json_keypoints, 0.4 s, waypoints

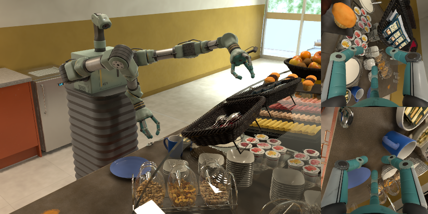R 428 -6 106, 51 2 -86, 86 4 51, 38, tips 0 -27 147, 24 14 146, -24 14 146. L 783 299 437, 72 -43 -54, 47 -28 84, 60, tips 0 39 147, 33 -19 147, -33 -19 147. Camera 1482 -1088 827, -63 69 -35, 74 67 -1
{"right": {"points": [366.6, -8.9, 209.3, 403.1, -7.3, 91.3, 453.2, -5.1, 121.3], "thumb": [0.0, -27.1, 146.8], "index": [23.7, 13.6, 146.4], "middle": [-23.7, 13.7, 146.4]}, "left": {"points": [696.0, 350.6, 502.0, 801.6, 288.3, 470.4, 763.8, 310.4, 402.9], "thumb": [0.0, 38.6, 146.6], "index": [33.0, -18.8, 146.9], "middle": [-33.1, -18.8, 146.9]}}

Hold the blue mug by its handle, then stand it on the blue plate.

{"right": {"points": [369.3, 39.9, 194.2, 415.9, 45.4, 80.0, 462.2, 50.7, 113.7], "thumb": [0.0, -26.8, 146.9], "index": [23.2, 13.1, 146.4], "middle": [-23.2, 13.2, 146.4]}, "left": {"points": [695.9, 351.6, 501.7, 801.5, 289.2, 470.4, 763.6, 311.5, 402.5], "thumb": [0.0, 39.1, 146.0], "index": [33.4, -18.9, 147.0], "middle": [-33.4, -18.9, 146.9]}}
